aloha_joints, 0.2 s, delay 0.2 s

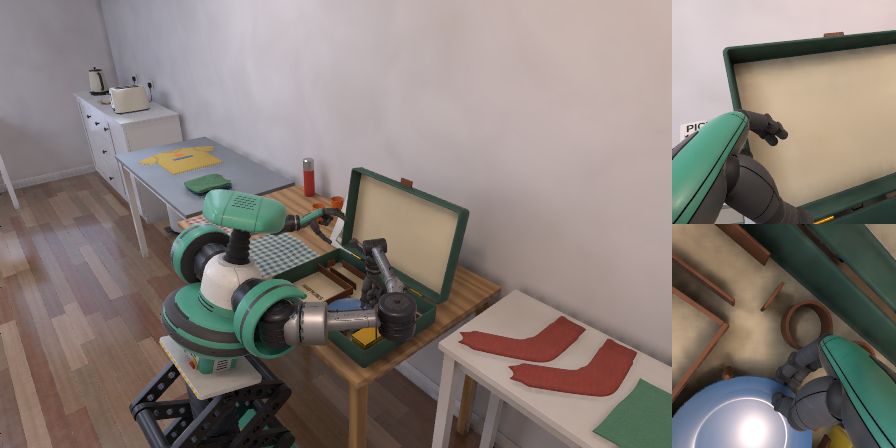R joints 110 44 -90 104 90 -90 61, 488 -115 32, -57 0 -82, 82 -1 -57, 0, tips 15 42 123, 23 57 125, 6 57 124, -10 43 56, -22 42 51. L joints 36 62 -16 133 29 -30 65, 572 132 185, 57 -60 -57, -71 0 -71, 84, tips 15 3 124, 24 -96 125, 6 -96 125, -10 -40 66, -21 -39 59. Torso joints 116. Base. Camera -347 -995 973, 56 69 -47, 77 -64 -1
[0.627, 1.077, -0.281, 2.326, 0.513, -0.520, 1.129, 0.88, 0.015, 0.003, 0.124, 0.024, -0.096, 0.125, 0.006, -0.096, 0.125, -0.010, -0.040, 0.066, -0.021, -0.039, 0.059, 1.923, 0.762, -1.575, 1.822, 1.573, -1.573, 1.071, 0.00, 0.015, 0.042, 0.123, 0.023, 0.057, 0.125, 0.006, 0.057, 0.124, -0.010, 0.043, 0.056, -0.022, 0.042, 0.051, 0.116, 0.000, 0.000, 0.000]

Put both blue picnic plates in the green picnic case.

[0.628, 1.078, -0.280, 2.327, 0.514, -0.520, 1.129, 0.87, 0.015, 0.003, 0.124, 0.024, -0.096, 0.125, 0.006, -0.096, 0.125, -0.010, -0.041, 0.066, -0.021, -0.039, 0.059, 1.923, 0.762, -1.576, 1.824, 1.569, -1.570, 1.072, 0.01, 0.015, 0.040, 0.123, 0.023, 0.058, 0.125, 0.006, 0.058, 0.124, -0.010, 0.043, 0.056, -0.021, 0.041, 0.052, 0.116, 0.000, 0.000, 0.000]
